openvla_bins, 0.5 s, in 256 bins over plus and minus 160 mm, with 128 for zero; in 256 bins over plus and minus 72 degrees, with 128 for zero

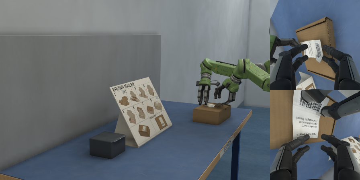R 411 69 2030, -20 90 -39, -29 -43 -86, 31, tips 18 -22 146, 18 25 146, -18 24 146, -18 -25 147. L 514 59 1987, -36 76 53, 55 64 -54, 39, tips 18 28 146, 18 -28 147, -18 -28 147, -18 30 145. Base. Camera 1350, 0 -99 -17

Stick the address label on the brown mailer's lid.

128 128 128 128 128 128 104 128 128 128 128 128 128 128 128 128 128 128 128 123 130 130 134 133 93 80 128 128 128 128 128 128 128 128 128 128 126 130 128 128 128
